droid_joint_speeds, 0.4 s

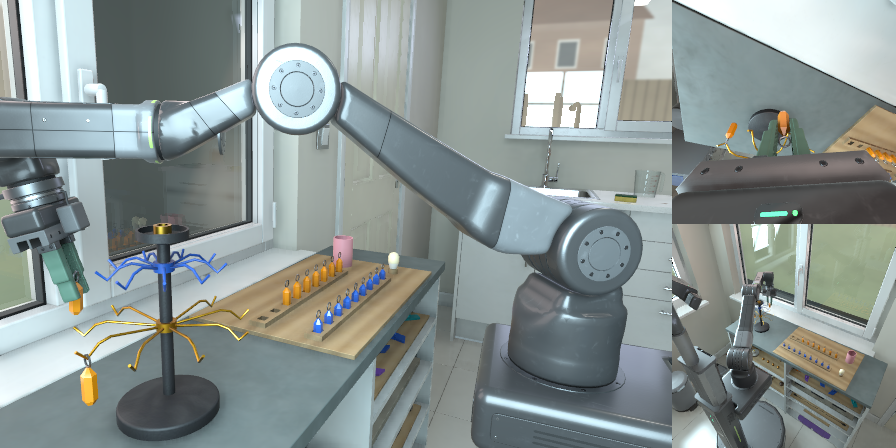R joints -28 71 20 0 105 3, 703 265 156, -24 -13 -96, 43 -90 1, 16. Torso joints 489. Base. Camera 153 710 381, 34 -92 -19, -93 -36 3

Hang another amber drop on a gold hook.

[-0.20, 0.13, -0.06, 0.02, 0.09, -0.02, 1.00, 0.000, 0.000, 0.000, 0.000]
